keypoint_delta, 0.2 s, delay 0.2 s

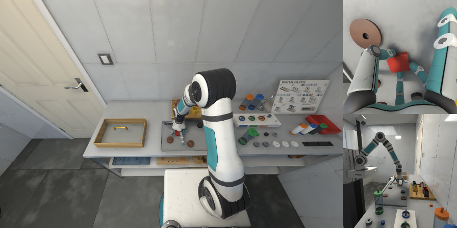R 54 801 475, 0 100 0, 82 0 58, 46, tips 0 -30 145, 107 -35 134, 18 24 145, -19 27 146, -106 -34 135. Base. Camera 820, 0 77 64, 100 0 0

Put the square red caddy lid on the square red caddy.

R502489504512500508488500491t500517493i491503506m490490495r512483491l506502505 B500500500
